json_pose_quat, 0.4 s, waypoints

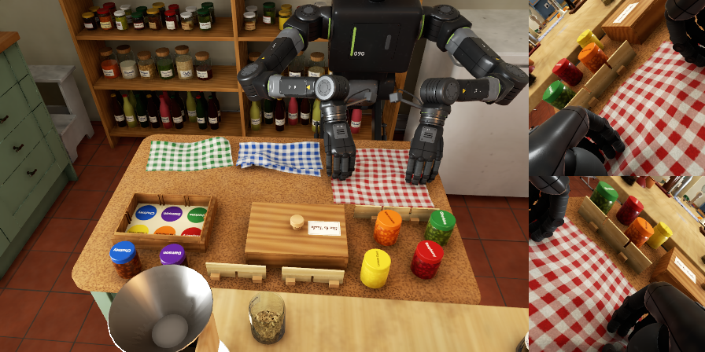R 622 -113 874, 3 1 -100, 97 23 4, 15, tips 16 33 122, 21 61 125, 4 66 125, -13 63 122, -27 65 110. L 627 69 875, 3 -1 -100, -96 29 -3, 27, tips 15 -26 124, 21 -68 125, 4 -68 126, -13 -67 122, -28 -70 110. Base. Camera 1471 -218 1590, -75 -10 -66, -10 99 -3
{"right": {"position": [0.622, -0.113, 0.874], "rotation": [0.011, 0.620, 0.785, 0.014], "gripper": 0.015, "thumb": [0.016, 0.033, 0.122], "index": [0.021, 0.061, 0.125], "middle": [0.004, 0.066, 0.125], "ring": [-0.013, 0.063, 0.122], "little": [-0.027, 0.065, 0.110]}, "left": {"position": [0.627, 0.069, 0.875], "rotation": [0.009, -0.597, 0.802, -0.012], "gripper": 0.027, "thumb": [0.015, -0.026, 0.124], "index": [0.021, -0.068, 0.125], "middle": [0.004, -0.068, 0.126], "ring": [-0.013, -0.067, 0.122], "little": [-0.028, -0.070, 0.110]}, "base": [0.000, 0.000, 0.000]}

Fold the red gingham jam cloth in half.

{"right": {"position": [0.622, -0.113, 0.868], "rotation": [0.012, 0.618, 0.786, 0.013], "gripper": 0.017, "thumb": [0.015, 0.030, 0.123], "middle": [0.004, 0.065, 0.125], "ring": [-0.013, 0.061, 0.122], "little": [-0.027, 0.063, 0.110]}, "left": {"position": [0.627, 0.070, 0.870], "rotation": [0.012, -0.598, 0.801, -0.015], "gripper": 0.008, "thumb": [0.016, -0.035, 0.122], "index": [0.021, -0.063, 0.124], "middle": [0.004, -0.064, 0.124], "ring": [-0.013, -0.065, 0.122], "little": [-0.028, -0.066, 0.110]}, "base": [0.000, 0.001, 0.000]}
